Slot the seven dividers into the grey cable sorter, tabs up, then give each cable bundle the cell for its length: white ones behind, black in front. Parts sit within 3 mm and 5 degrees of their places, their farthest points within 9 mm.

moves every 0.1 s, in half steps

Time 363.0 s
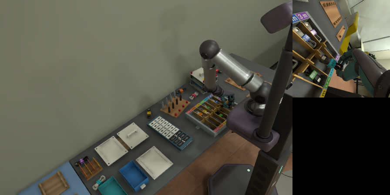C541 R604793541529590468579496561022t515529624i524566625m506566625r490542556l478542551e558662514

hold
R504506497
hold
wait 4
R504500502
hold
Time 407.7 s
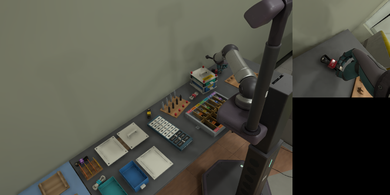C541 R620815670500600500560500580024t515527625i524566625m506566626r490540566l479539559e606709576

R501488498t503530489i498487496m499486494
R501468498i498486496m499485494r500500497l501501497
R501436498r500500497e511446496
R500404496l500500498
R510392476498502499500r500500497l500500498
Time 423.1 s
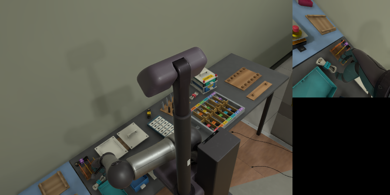C541 R392803434500600500418500557038t515520624i524573625m506573625r490540566l478539559e450692365

R500514500t500503500i500497500m500497500
R498530499500502500500t500507499m500497499r500500499
R496550500t500503500m500497500r500500499
R497560501498502499500t500509498i499495499m500496499
R500556500t500498501i500499500m500501501r500500501e494560495
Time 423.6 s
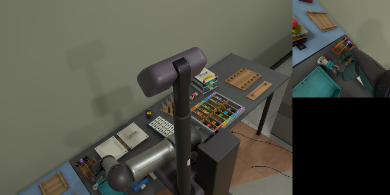C541 R391810434500600500419500558026t515528623i523568625m506569624r490540566l478539559e448698365

R503546499i500501500m500501501e495554496
R503528499e502538492
R503514499e499518497
Re502508496
hold
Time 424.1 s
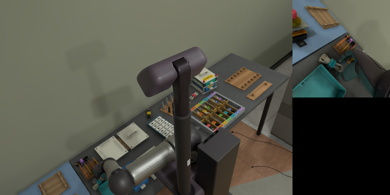C541 R391815434500600499419500558032t515523625i524570625m506571626r490540566l478539559e448705364

hold
hold
Rt500506500i500495500m500494500
Ri500491500
Rt500506500i500496500m500494500
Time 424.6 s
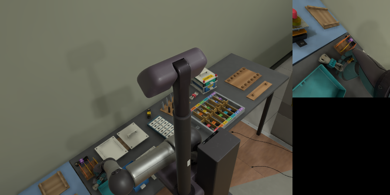C541 R391815434500600499419500558025t515526625i524566626m506566626r490540566l478539559e448705364

Rt500502500i500499500m500499500
Rt501513497i499496499m500495498r500500498
Rt502523492i498490497m499490495r500500497l500500497
R502496501t503530488i498486495m499486493l501500497
R502482501t503528489r500500497
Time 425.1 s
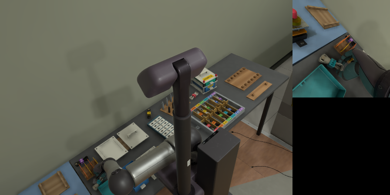C541 R391815434500600499419501558021t515529624i523566625m506565625r490540564l479540557e448705364

R502460501i498484495m500486494r500500497l501501498
R502430501l501501498
R505404503502502501500r500500497l500500498
R527398518503510499500i498485495l500500498e516384521
R555406538505522498500t503528489r500501497l500500498e520390523
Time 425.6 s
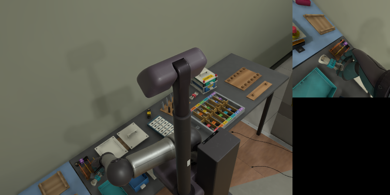C541 R393801435500600500420500560021t515529624i524566625m507565625r490540560l479540553e449691366

R582432555506532496500e517416519
R598458568507540495500r500501498l500501498e510442520
R608478575508544493500e503458526
R611488578507546490500r500501498e495466533
R614492580507548490500e491468542
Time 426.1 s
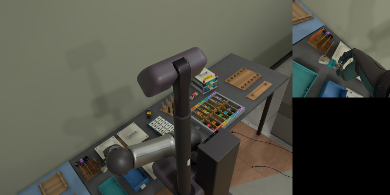C541 R412794449505600504440500580021t515529624i524566625m507565625r490541557l478541551e451679370

R613492579507546490500
R607492577507544490500m499486495r499502499
R600492569506542492500
R580494555504534493500
R559494540503524495500
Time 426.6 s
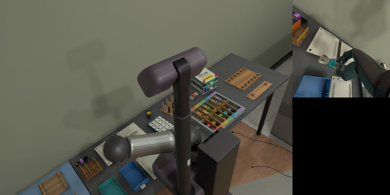C541 R431792463512599506464499593021t515529624i524566625m506565625r490543556l478541551e448673379

R535496524
hold
hold
hold
hold
B500499500
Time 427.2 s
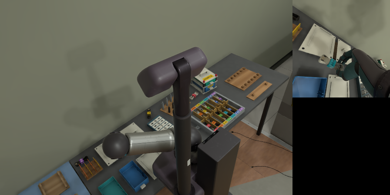C541 R434792465514599506467499595021t515529624i524566625m506565625r490543556l478541551e448672383

B499494500
B497484500
B494472500
B492460500
B490451501
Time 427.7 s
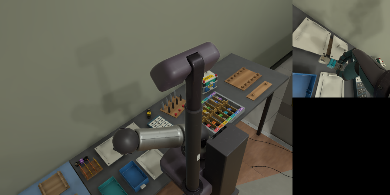C541 R446792471514599506467499595021t515529624i524566625m506565625r490543556l478541551e457672388

B489444501
B488440501
B488437500
B488436500
B488436501
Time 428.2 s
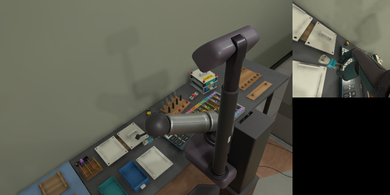C541 R476792487514599506467499594021t515529624i524566625m506565625r490543556l478541551e487672404

B488440501
B489446500
B491454500
B493463501
Rt504528490i498484495 B495473501
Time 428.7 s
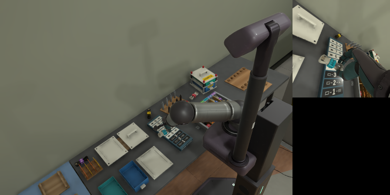C541 R499792500514599506467499594021t515529624i524566625m506565625r490543556l478541551e512672417

B497485500
hold
hold
R515498510501506498500 B500500500
R539496526502514496500
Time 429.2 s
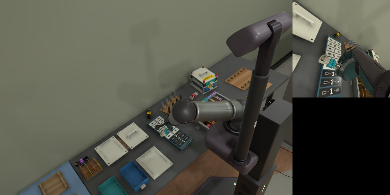C541 R501792501514599506468499595021t515529624i524566625m506565625r490543556l478541551e515672419

R569494549503528495500
R593494565502538492500
R607494577503546490500
R615494583502548487500
R617492584502550487500e492474627
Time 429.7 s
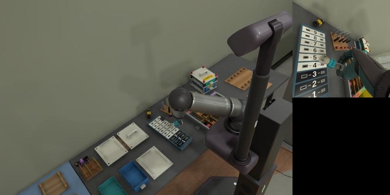C541 R520791515521598503494499600021t515529624i524566625m506565625r490543556l478541551e512668433

R619492585502550487500e499476635
R619492585502550487500
R618492586499550488500
R620492587499550488500
R621492585497550488500
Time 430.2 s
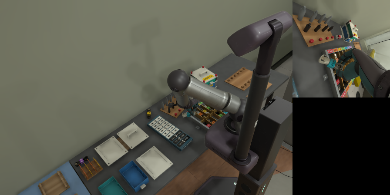C541 R543790531529595494528498596021t515529624i524566625m506565625r490543556l478541551e513665461

R621492585497550488500
R621494585495550487500e553498643
R622494588495550488500e562502642
R622494588495550488500e569506636
R623494586494550490500
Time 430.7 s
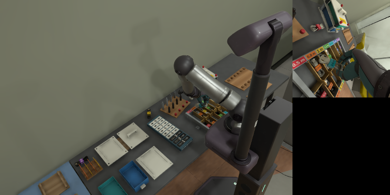C541 R566789548533592480558497581021t515529624i524566625m506564625r490543556l478541551e523664488

R621496585494548490500
R614510580493546492500
R604526570495540493500
R574540549495530496500
R542542527
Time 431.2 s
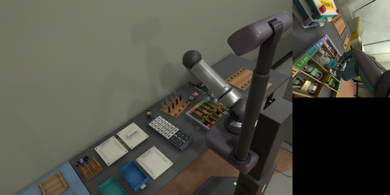C541 R586793561530590467578497562021t515529624i524566625m506564625r490543556l478541551e536672510

R519532511
hold
hold
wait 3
R501498498
R500498496
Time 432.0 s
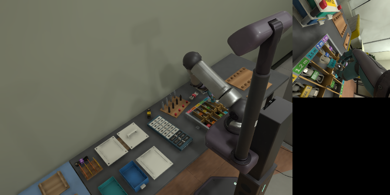C541 R587796562530590467579496561021t515529624i524566625m506564625r490543556l478541551e537676513

hold
hold
hold
hold
R501508498499502497500
R501518498499504497500
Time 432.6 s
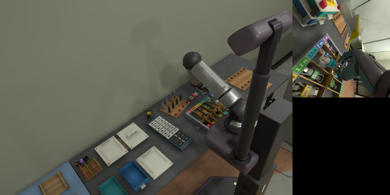C541 R587796562530589467579496561021t515529624i524566625m506564625r490543556l478541551e536676513

R500528500499504497500
R502534501
R503536499501502498500
R503538499
R501534498
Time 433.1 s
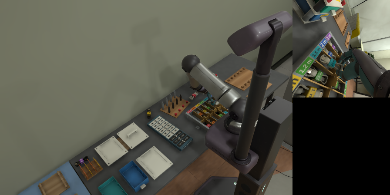C541 R587803562531589466580495559021t515529624i524566625m506564625r490543556l478541551e535682515

R500530500e503524512
R501520498e504518511
hold
hold
hold
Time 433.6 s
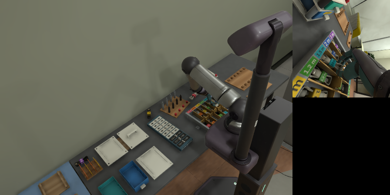C541 R587807562531589466581495559021t515529624i524566625m506564625r490543556l478541551e535686517

Rt505528489
hold
Rt503520493i498489496m500490496
Rt501508498i499496499m500497499
Rt500499500i500501500m500501500
